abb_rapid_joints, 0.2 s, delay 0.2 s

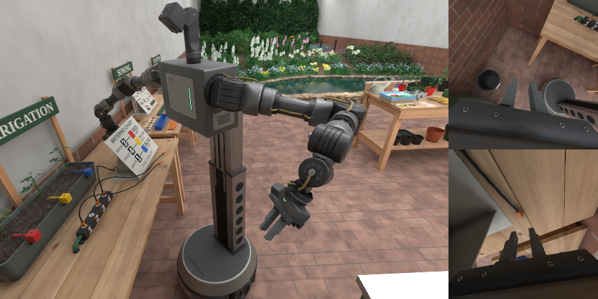R joints 33 76 -70 64 -67 -20 -139, 226 -776 109, -32 -35 -88, 63 -77 7, 24. L joints 104 124 -100 116 -66 14 57, 259 596 331, 51 -26 -82, -46 -89 0, 24. Torso joints 916. Base. Camera 624 860 831, -56 -67 -48, -75 66 -3
T_ROB_R: MoveAbsJ [33.0,76.0,-70.0,63.8,-66.9,-20.3,-139.1], vmax, fine, tool0;
T_ROB_R: g_MoveTo 24.4;
T_ROB_L: MoveAbsJ [103.9,124.0,-99.6,115.8,-66.2,13.7,57.1], vmax, fine, tool0;
T_ROB_L: g_MoveTo 24.0;
Set_torso [915.9];
Set_base [0.0,0.0,0.0];

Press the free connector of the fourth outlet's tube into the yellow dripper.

T_ROB_R: MoveAbsJ [34.4,67.2,-74.5,51.3,-67.6,-25.8,-148.0], vmax, fine, tool0;
T_ROB_L: MoveAbsJ [103.9,124.1,-99.6,115.7,-66.2,13.7,57.0], vmax, fine, tool0;
Set_base [0.3,0.0,0.0];
